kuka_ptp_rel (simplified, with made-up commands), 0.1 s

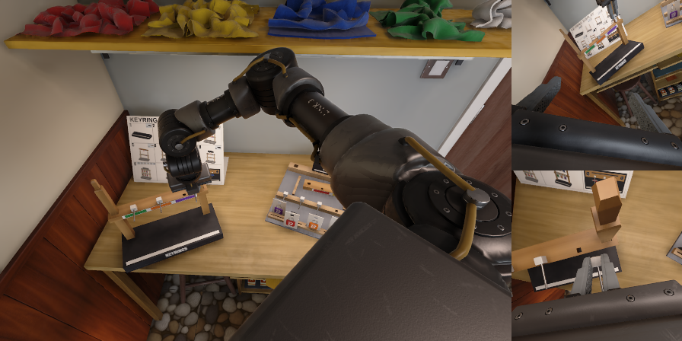R joints 88 30 -113 93 -66 -25 -2, 600 -276 228, 34 -17 -93, -43 -90 1, 15. L joints -27 34 -24 139 -5 -26 150, 342 138 268, 75 -59 -30, -59 -40 -70, 110. Torso joints 928. Base. Head -45 46. Camera 107 -57 825, 49 -49 -72, -71 -71 0

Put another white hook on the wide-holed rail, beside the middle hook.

R: PTP_REL {A1 -0.35, A2 -0.80, A3 0.16, A4 -2.16, A5 0.84, A6 0.58, A7 -1.67}
R: GRIP(0.3)
L: PTP_REL {A1 -0.01, A2 -0.10, A3 -0.04, A4 0.04, A5 0.01, A6 -0.09, A7 -0.12}
